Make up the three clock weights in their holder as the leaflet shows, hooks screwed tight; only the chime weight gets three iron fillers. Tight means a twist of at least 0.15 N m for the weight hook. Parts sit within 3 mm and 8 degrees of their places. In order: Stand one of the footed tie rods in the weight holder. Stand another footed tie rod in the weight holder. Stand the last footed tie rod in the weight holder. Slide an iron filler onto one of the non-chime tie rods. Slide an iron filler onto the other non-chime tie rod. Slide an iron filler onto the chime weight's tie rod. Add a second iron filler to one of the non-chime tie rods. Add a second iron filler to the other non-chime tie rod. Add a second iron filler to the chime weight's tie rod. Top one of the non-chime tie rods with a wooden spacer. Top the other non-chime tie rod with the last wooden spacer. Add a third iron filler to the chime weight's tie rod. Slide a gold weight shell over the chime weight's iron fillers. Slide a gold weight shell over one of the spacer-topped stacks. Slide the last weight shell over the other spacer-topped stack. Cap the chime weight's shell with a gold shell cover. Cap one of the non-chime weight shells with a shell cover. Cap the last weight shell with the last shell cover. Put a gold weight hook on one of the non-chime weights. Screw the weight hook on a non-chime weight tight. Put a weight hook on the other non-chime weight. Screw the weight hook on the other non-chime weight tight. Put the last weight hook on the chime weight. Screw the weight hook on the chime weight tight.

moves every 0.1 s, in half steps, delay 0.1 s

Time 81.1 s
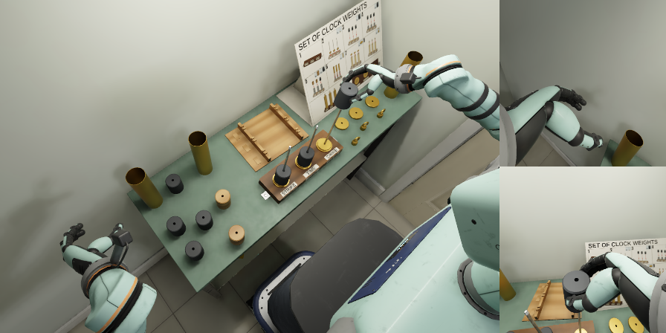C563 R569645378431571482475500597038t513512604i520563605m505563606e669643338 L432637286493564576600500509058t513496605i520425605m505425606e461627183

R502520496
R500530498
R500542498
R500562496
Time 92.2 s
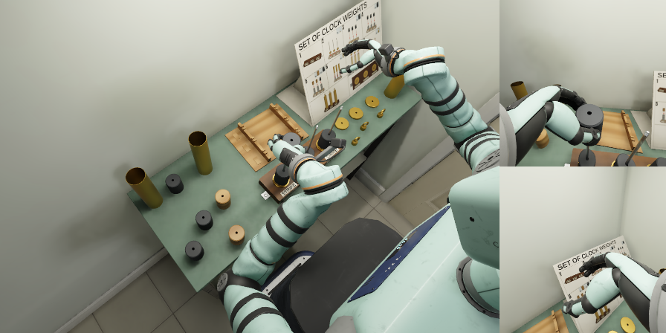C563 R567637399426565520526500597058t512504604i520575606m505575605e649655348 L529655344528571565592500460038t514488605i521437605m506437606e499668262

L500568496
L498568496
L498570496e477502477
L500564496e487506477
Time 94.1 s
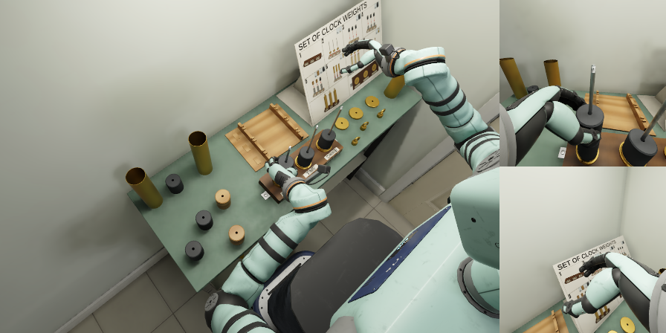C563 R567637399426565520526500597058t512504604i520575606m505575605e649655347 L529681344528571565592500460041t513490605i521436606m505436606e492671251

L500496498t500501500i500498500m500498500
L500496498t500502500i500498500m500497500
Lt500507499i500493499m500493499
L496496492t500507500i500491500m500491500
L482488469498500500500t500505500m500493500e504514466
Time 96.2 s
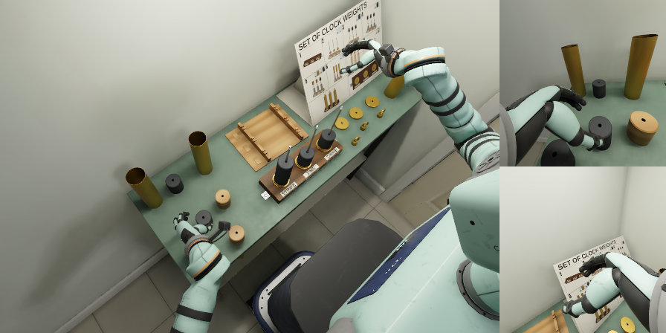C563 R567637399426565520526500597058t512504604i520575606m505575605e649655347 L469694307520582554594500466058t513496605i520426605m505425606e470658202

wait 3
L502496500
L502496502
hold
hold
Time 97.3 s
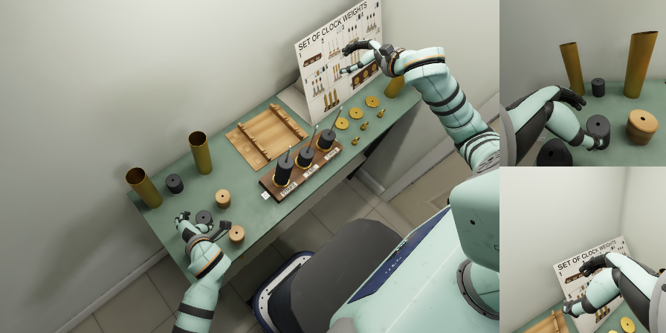C563 R567637398426565520526500597058t512504604i520575606m505575605e649655347 L470698309520582554594499466058t513496605i520426605m505425606e472661203

L507538510t500498500i500503500m500503500e513516513
L505532510t500492500i500509500m500508500e509512513
L504524508t500488500i500512500m500512500e507510510
L502510502t500489500i500512500m500512500e504506506
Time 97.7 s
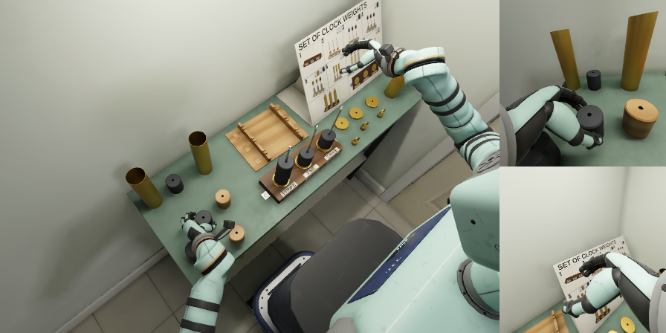C563 R567637399426565520526500597058t512504604i520575606m505575605e649655347 L471706311520582554594499466045t513490605i520433605m505432606e474664206

L502500500t500490500i500499500m500506500e502502502
Lt500495499i500503499m500503498e500500502
Lt501483497i499509499m500508497
L502498498t502472492i498516497m500515495
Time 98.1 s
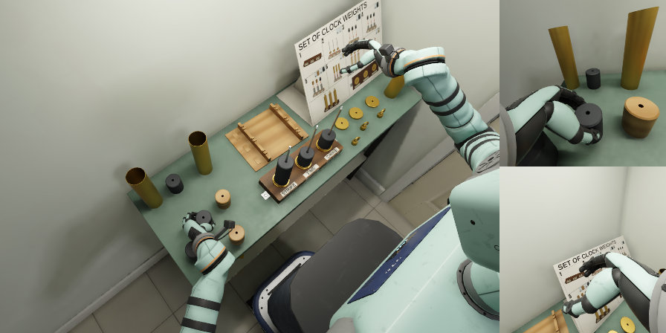C563 R567637398426565520526500597058t512504604i520575606m505575605e649655347 L471706311520582554594500466040t513487605i520434605m505435605e474664206

Lt502469491i498517497m500516495
Lt503468490i498519496m500519494
hold
hold
Lm499518494
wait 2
L500492498
L502484498
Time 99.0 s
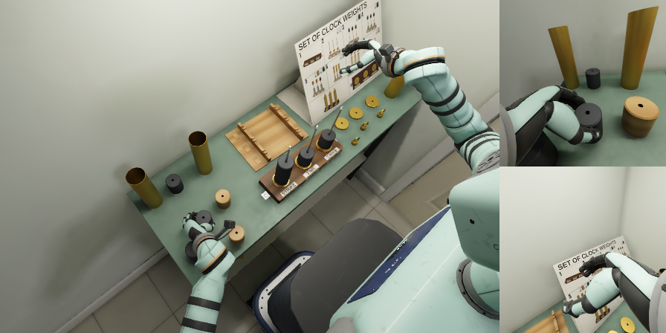C563 R567637399426565520526500597058t512504604i520575606m505575605e649655347 L471706311520582553594499466038t513486605i520435605m505436605e474664206

L502474500
L504466504502502502500
L512448509502504502500
L519434517502504502500e485492521
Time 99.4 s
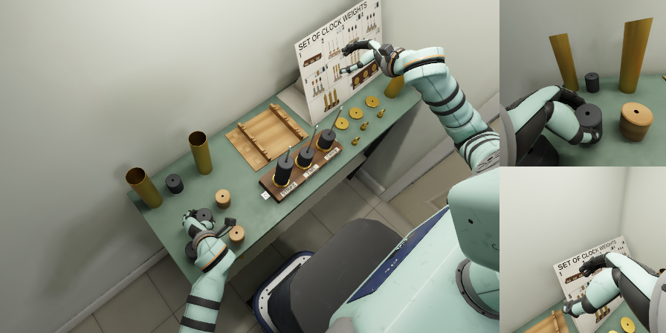C563 R567637399426565520526500597058t512504604i520575606m505575605e649655347 L473699313520582554594500465038t512486605i520436605m505436605e473663207

L534426530502506502500e488498541
L546422543502508502500e497508558
L551422549502508502500e504512572
L557426551502508502500e509512581
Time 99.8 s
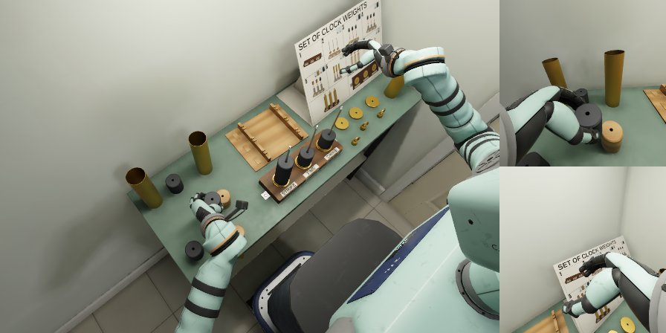C563 R567637399426565520526500597058t512504604i520575606m505575605e649655348 L482684322521582553592502460038t512487605i520436605m505436605e472665219

L559430553502506502500e515508587
L561430554502506500500e519504591
L561432552500508500500e523502591
L563436552500510502500e529498592
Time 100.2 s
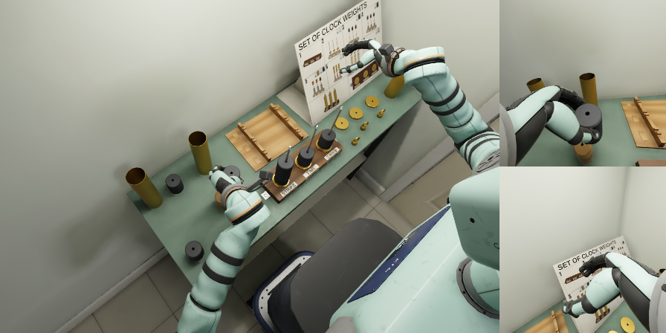C563 R567637399426565520526500597058t512504604i520575606m505575605e649655347 L495669334524582552589503455038t512487605i520436605m505436605e477666239

L563436554502510500500e533492592
L565438552502508498500e537486590
L569442550500508500500t505467490m500517495e537478586
L573444548500510500500e517456583
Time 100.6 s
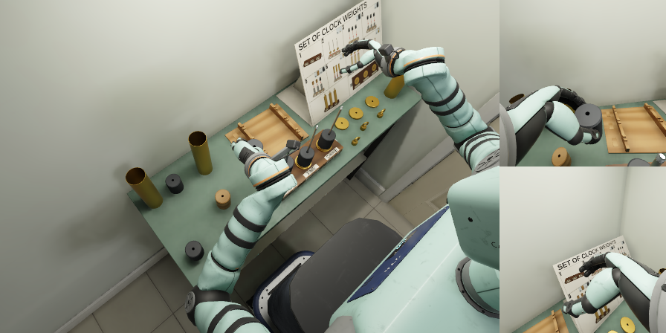C563 R567637399426565520526500597058t512504604i520575606m505575605e649655347 L510657347527582550586503449038t512487605i520436605m505436605e485663259

L576448544500510498500e499438580
L578452540500510496500e516446575
L582456537500510496500e540462566
L586460533500510496500e553468559
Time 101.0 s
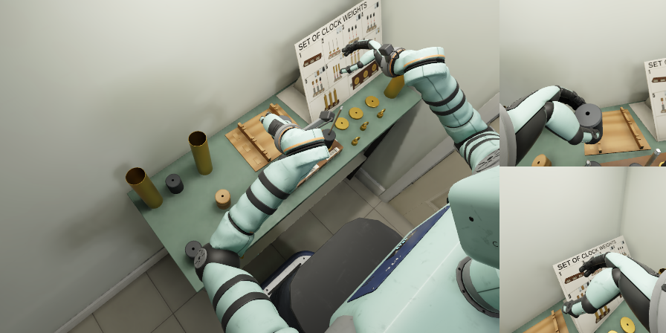C563 R567637399426565520526500597058t512504604i520575606m505575605e649655347 L526649356531582548582502443038t513487605i520436605m505436606e488654273

L579464525500508498500e543464549
L563468516500506498500e522456541
L534478506e505468524
hold
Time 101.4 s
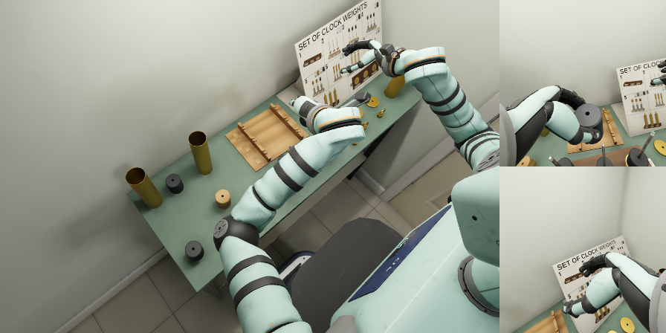C563 R567637399426565520526500597058t512504604i520575606m505575605e649655347 L542643362535582545579500439038t513487605i520436605m505436606e497646284

L496492496
hold
hold
hold
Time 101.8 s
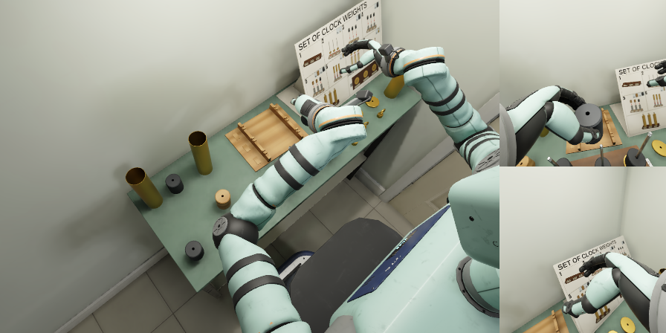C563 R567637399426565520526500597058t512504604i520575606m505575605e649655347 L542643362535582545579500439038t513487605i520436605m505436606e497644285

L500494494
hold
Lt505467489
hold
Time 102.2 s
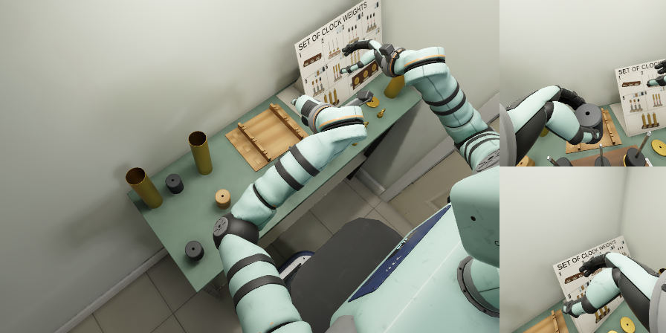C563 R567637399426565520526500597058t512504604i520575606m505575605e649655347 L542643362535582545579500439038t513487605i520436605m505436606e497645285

hold
L515494491e498490506
L529498486e497482510
L527502486e502490506
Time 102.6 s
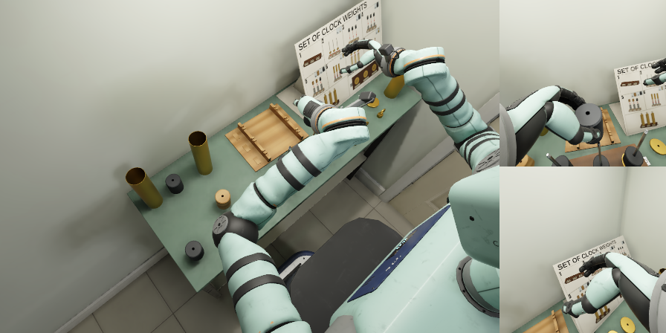C563 R567637399426565520526500597058t512504604i520575606m505575605e649655347 L545643361535582546579500439038t514487605i520436605m505436606e497644285

L517506489e504500502
L508512492
L502518494
L498530496
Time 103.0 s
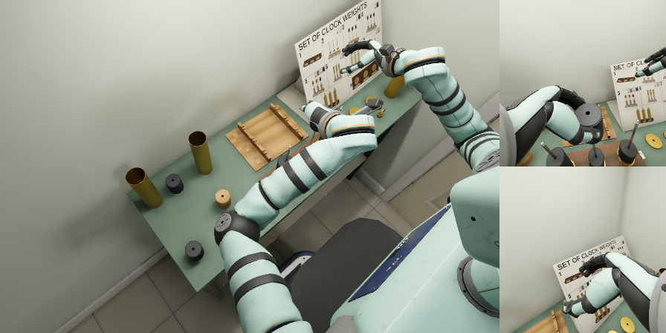C563 R567637399426565520526500597058t512504604i520575606m505575605e649655347 L548646360535582546579500439038t514487605i520436605m505436606e497643286

L498542496
L498554496
L500564496
L500568496
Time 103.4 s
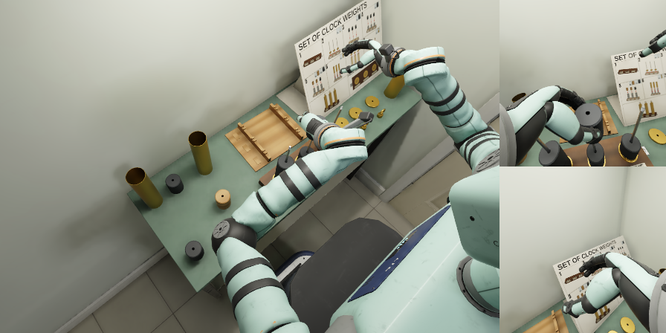C563 R567637399426565520526500597058t512504604i520575606m505575605e649655348 L548658360535582546579500439038t514487605i520436605m505436606e496647283

L498568496
L498568496
L500564496
L500544494e496506494
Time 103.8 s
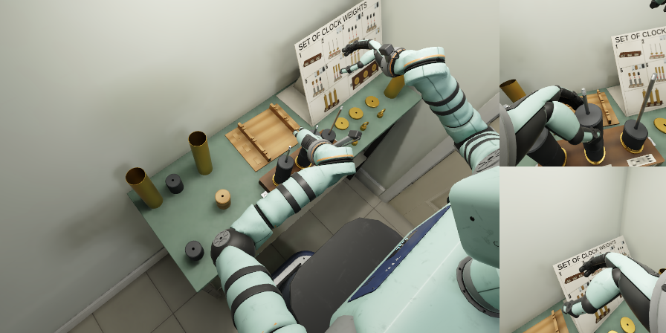C563 R567637399426565520526500597058t512504604i520575606m505575605e649655348 L548677360535582546579500439038t514487605i520436605m505436606e496653278

L498522494e496500498
L498504496
hold
Lt502467490
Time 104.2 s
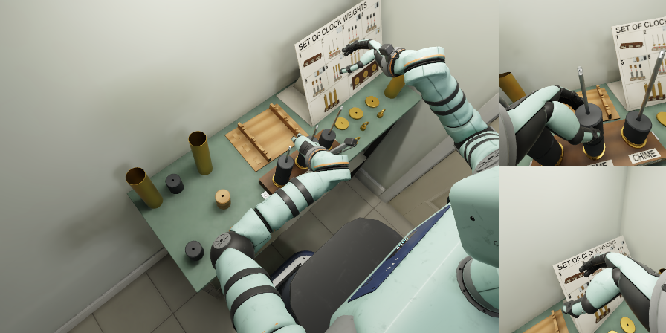C563 R567637399426565520526500597058t512504604i520575606m505575605e649655347 L548681360535582546579500439038t514487605i520436605m505436606e495654277

hold
hold
hold
hold
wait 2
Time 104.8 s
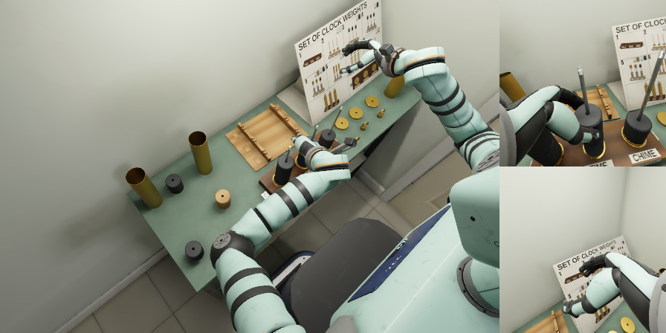C563 R567637399426565520526500597058t512504604i520575606m505575605e649655347 L548681360535582545579500439038t513487605i520436605m505436606e495654277

L498496498t502483497i499509499m500509498
L498496498500502502500t501500500i500500501m500501500
Lt500501500i500499500m500499500
L500496496500500500500t500501500i500498500m500498500
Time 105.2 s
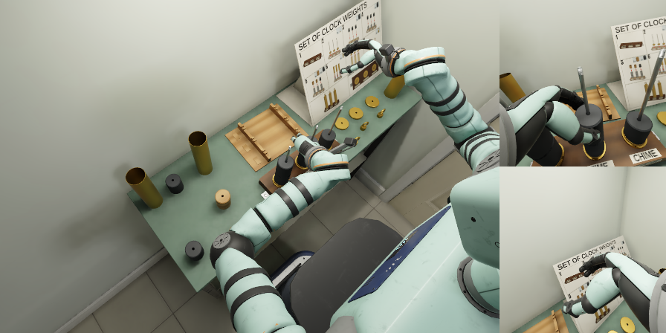C563 R567637399426565520526500597058t512504604i520575606m505575605e649655347 L548681360535582545579500438042t513489605i520434606m505435606e495653277

Lt500501500m500498500
Lt500502500i500498500m500497500
Lt500507499i500492499m500493499
L498492498t500508499i500490499m500491499
L498466496498502498500t500505500i500493500m500494500
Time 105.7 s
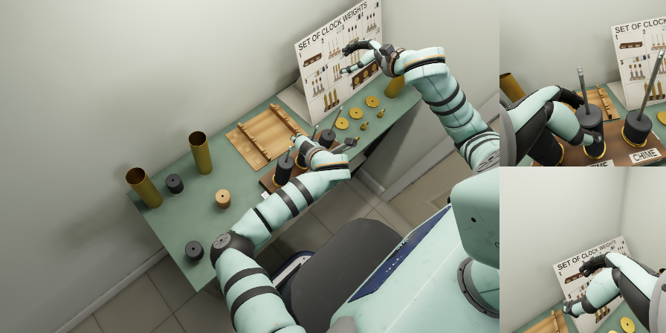C563 R567637399426565520526500597058t512504604i520575606m505575605e649655347 L548681360535582545579500439052t513494604i520429606m506430605e495653277

L496438492492504496500i500499500
L489416489488506495500e487474515
L483402487486508495500t500499500e483464521
L471402482484508493500e479464517
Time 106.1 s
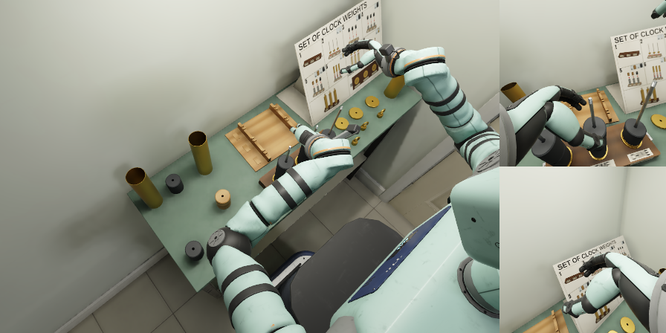C563 R567637399426565520526500597058t512504604i520575606m505575605e649655347 L546664358540584537576492435059t513497605i520425605m506425606e492648280

L461408474484510493500
L448424461486510495500e448458497
L435442450488508495500e425450482
L425464440490504497500
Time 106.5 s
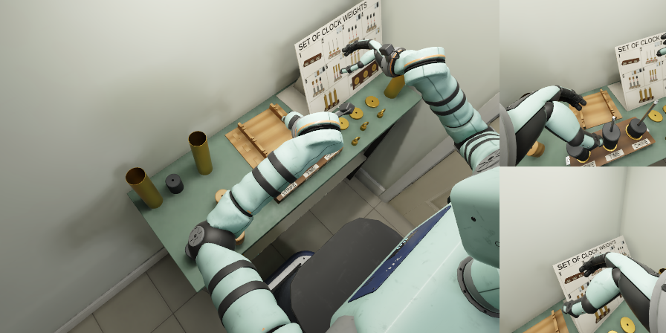C563 R567637399426564519526500597058t512504604i520575606m505575605e649655347 L534647350546585525571482432058t513496605i520426605m506425606e481640279

L422484433492504498500
L422502433
L422514433e449524419
L424522432e459532410
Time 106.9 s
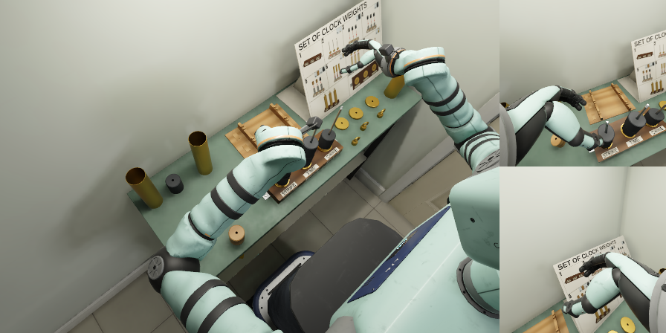C563 R567637399426564519526500597058t512504604i520575606m505575605e649655347 L519647338547585522569479431058t513496605i520426605m506425606e469640268

L426528432e468534402
L428534434502500502500
L428540436504498502500
L430544436504498502500
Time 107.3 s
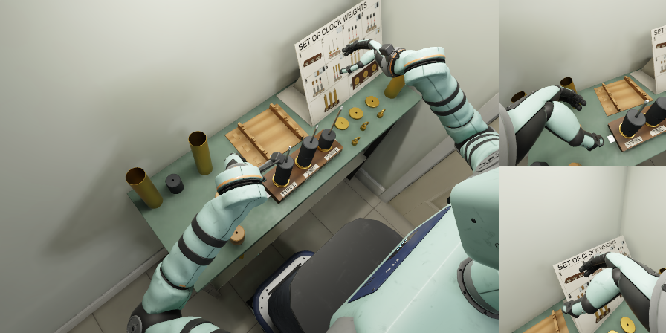C563 R567637399426564519526500597058t512504604i520575606m505575605e649655347 L501655322547585524570481431058t513496605i520426605m506425606e461650240

L432546436504496502500e509536384
L436548436506496502500e521534385
L437552438508496504500e529526383
L437554438508496504500e536520388
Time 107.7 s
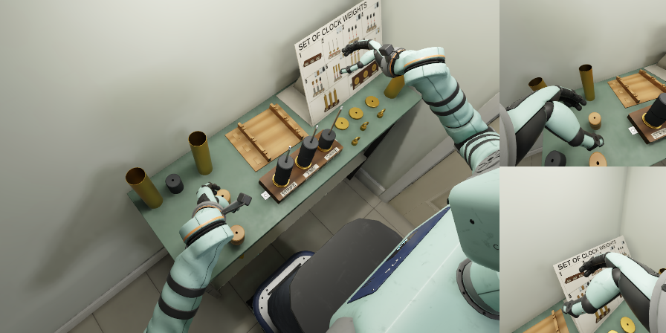C563 R567637399426565519526500597058t512504604i520575606m505575605e649655347 L488665310545585528571485432058t513496605i520426605m506425606e463655220

L439556438508496504500
L441560441510494505500
L443560443510494505500
L445564445510494505500
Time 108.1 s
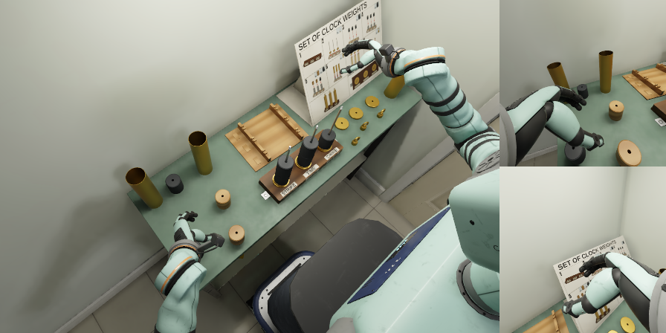C563 R567637398426565520526500597058t512504604i520575606m505575605e649655347 L472680295541584536574492434058t513496605i520426605m506425606e475658191

L449564447512494505500
L460558458510496505500
L474546472506496504500
L487526487504498502500
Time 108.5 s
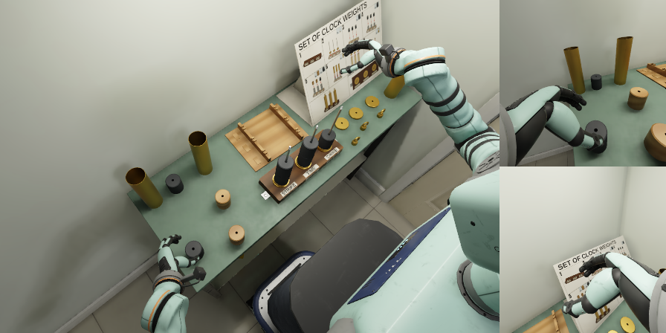C563 R567637398426565520526500597058t512504604i520575606m505575605e649655348 L463692287538582543576499435058t513496605i520426605m506425606e482658182

L498506496
hold
hold
hold
hold
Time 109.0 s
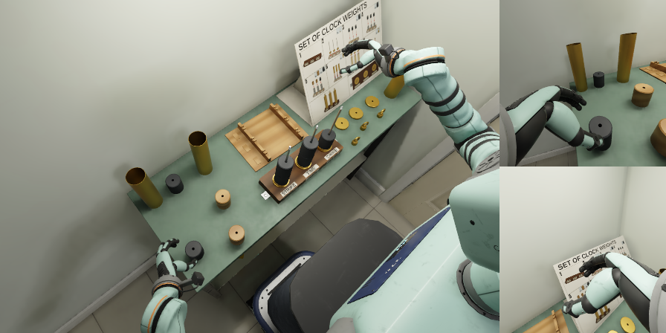C563 R567637398426565520526500597058t512504604i520575606m505575605e649655348 L462694286537582544577500436058t513496605i520426605m506425606e484658180

L502498500
L502498502
hold
hold
hold
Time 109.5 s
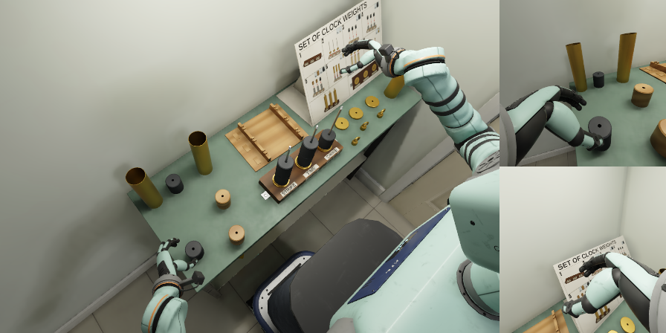C563 R567637399426565520526500597058t512504604i520575606m505575605e649655348 L462694286537582544577500436058t513496605i520426605m506425606e484659181

L508514502
L514534507
L514540509
L512538509t499497500i500503500m500503500
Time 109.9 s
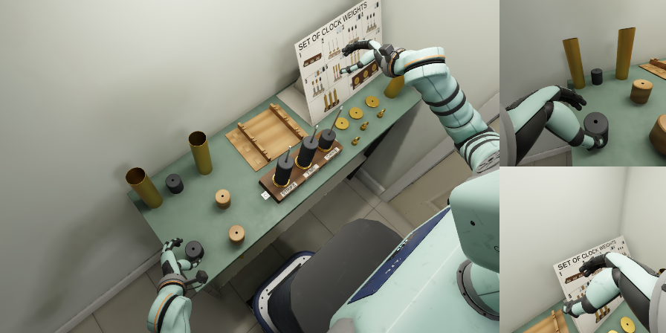C563 R567637398426565520526500597058t512504604i520575606m505575605e649655348 L464699288537582544577500436058t513496605i520426605m506425606e486661182

L510532509t499492500i500508500m500508500
L508522506t500488500i500512500m500512500
L504510502t500489500i500512500m500512500
Lt500501500i499500500m500500499
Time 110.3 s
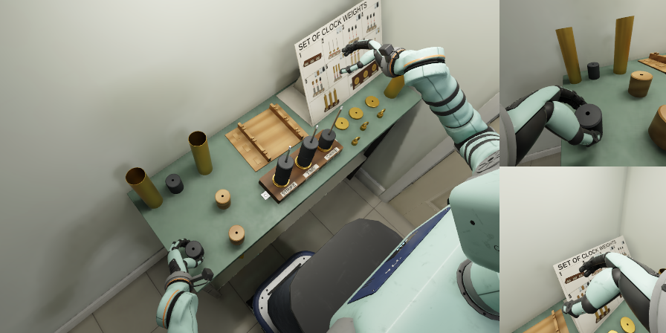C563 R567637399426565520526500597058t512504604i520575606m505575605e649655348 L466706290537582544577500436042t513488605i521434605m506434606e489665184

Lt501490498i499504499m500504498
Lt502477495i498510498m499510496
L502498498t502469491i498515497m499514496
Lt502471492
Lt502469490i499519496m500517495
hold
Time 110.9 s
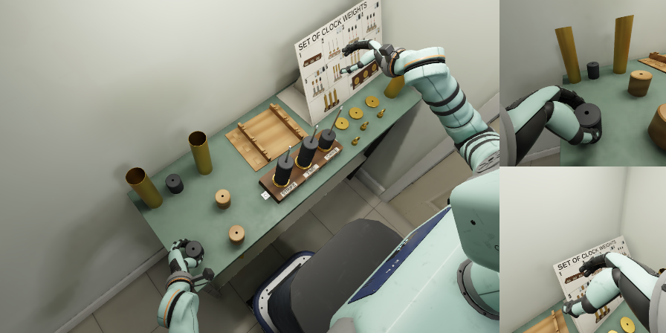C563 R567637399426565520526500597058t512504604i520575606m505575605e649655348 L466706290537582544577500436038t513486604i520434605m505435605e490665185

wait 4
L500498498
L498498498
hold
hold
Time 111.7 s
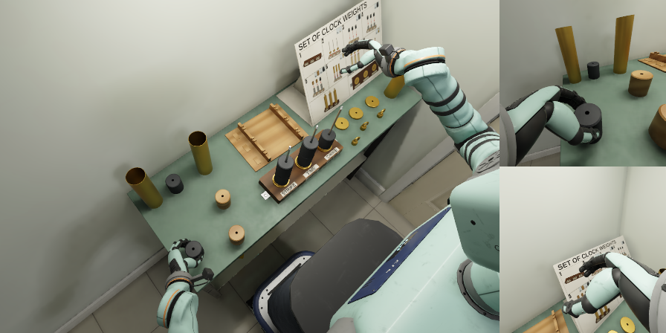C563 R567637399426565520526500597058t512504604i520575606m505575605e649655348 L466706290537582544577500436038t513486604i521436605m506435605e489665185

L500492498
L500484498
L504474502
L509464511500502500500
L519450523500506500500
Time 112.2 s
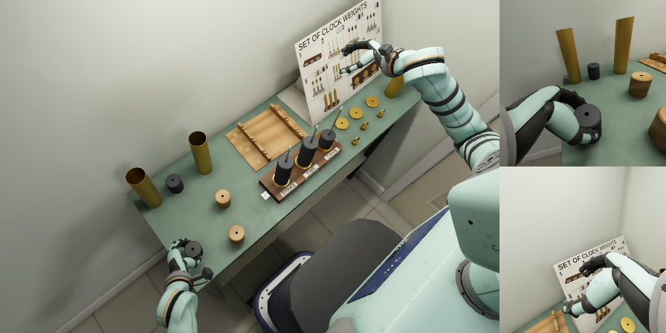C563 R566637398426565520526500597058t512504604i520575606m505575605e649655348 L466703290537582544577499436038t510486604i521436605m506435605e488665185

L530436536502508500500
L539428550502508500500t506468490i497516496
L547428561500510500500e480518563
L552430567500512500500e478518575
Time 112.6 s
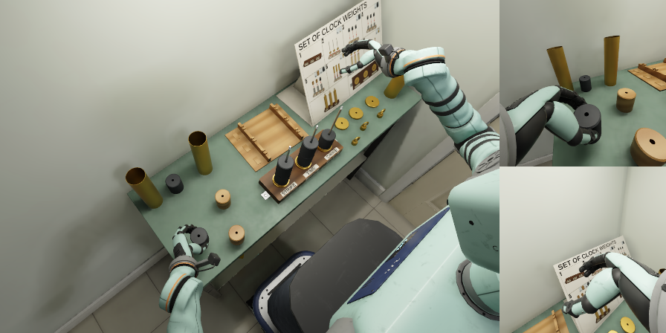C563 R567637398426565520526500597058t512504604i520575606m505575605e649655347 L473690300539582542573500431038t510486604i521436605m506435605e484667195

L554434569502512500500e473512583
L554436569502512500500
L556436569500510500500t507468490m499516496
L556436567500510500500
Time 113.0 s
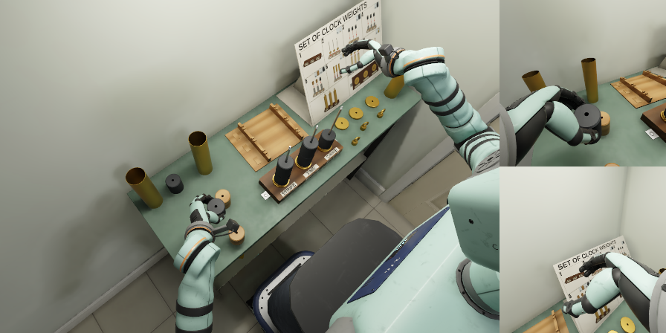C563 R567637399426565520526500597058t512504604i520575606m505575605e649655348 L484679314543582538567500426038t511486604i520436605m505435605e480669209

L556438567502510500500
L556438569502510500500
L558436567502510498500
L558438565502508498500
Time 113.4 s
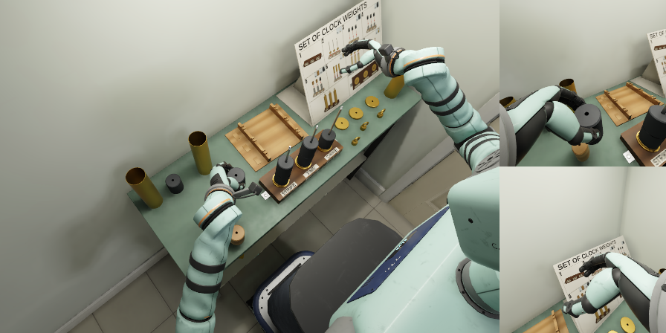C563 R567637399426565520526500597058t512504604i520575606m505575605e649655347 L498665332546582535561500420038t513487604i520436605m504436605e477666238

L560440566500506500500
L564440564500504500500t503467489
L565442562502502500500
L569448560502502500500e525458586
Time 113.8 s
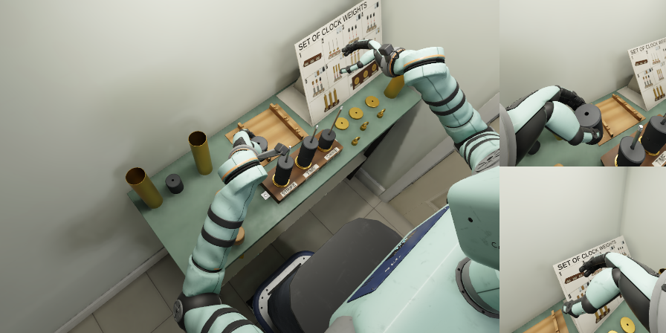C563 R567637399426565520526500597058t512504604i520575606m505575605e649655347 L511654345547582532557499418038t514487604i520436605m504436605e479661255

L575454560e507438581
L579462559502498500500e498422576
L581470555502496498500e504416572
L585478553502496498500e514414571
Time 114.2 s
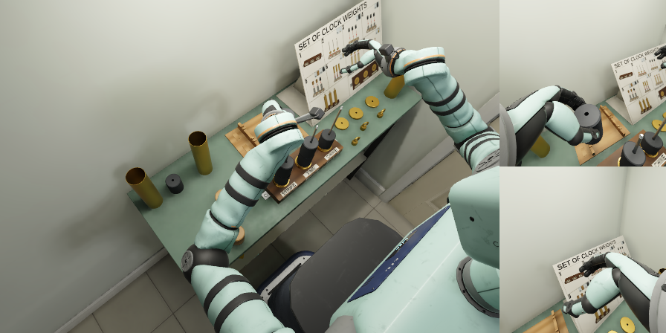C563 R567637399426565520526500597058t512504604i520575606m505575605e649655347 L530645362547582532557500418038t513487604i520436605m504436606e483643278

L587484551502494500500e536426566
L587488549502494500500e565452558
L587490547502494498500t503467490e577464550
L580490539e566456544
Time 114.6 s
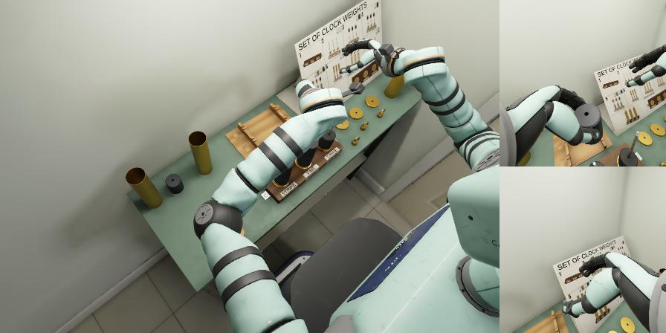C563 R567637399426565520526500597058t512504604i520575606m505575605e649655347 L548643373545582534560500420038t513486604i520436605m504436606e491632289

L564490530e548448535
L533492514502498500500e527464520
L506492500e508488504
L494492496500500498500e500498500
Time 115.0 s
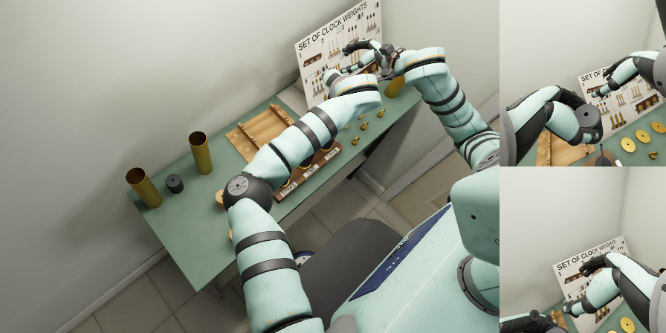C563 R567637399426565520526500597058t512504604i520575606m505575605e649655348 L562643380544582535562501421038t512487604i520436605m504436606e502623296

Le500498500
L498494496
L502494496
L515494489e502488504
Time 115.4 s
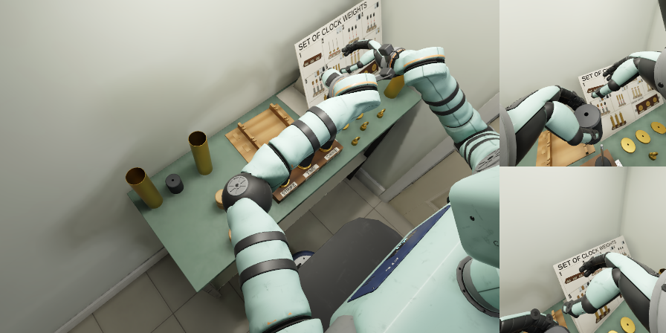C563 R567637399426565520526500597058t512504604i520575606m505575605e649655347 L562643380545582535562500421038t511487604i520436605m504436606e502623296

L525496479e502478506
L523500479e504480506
L515504485e504486504
L507510490e502492502
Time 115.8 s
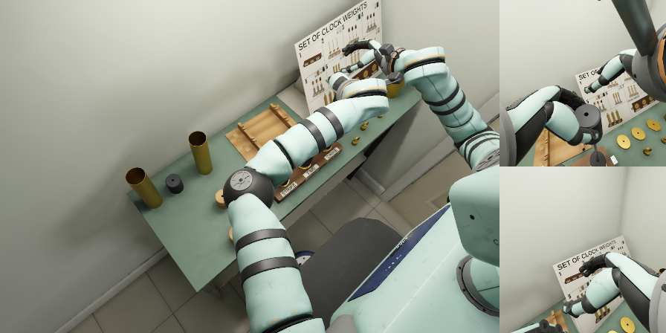C563 R567637399426565520526500597058t512504604i520575606m505575605e649655348 L566644378545582535562500421038t511487604i520436605m504436606e503620297

L500516494e498494500
L498530496e498492502
L500542496e500492502
L500554496e502492502
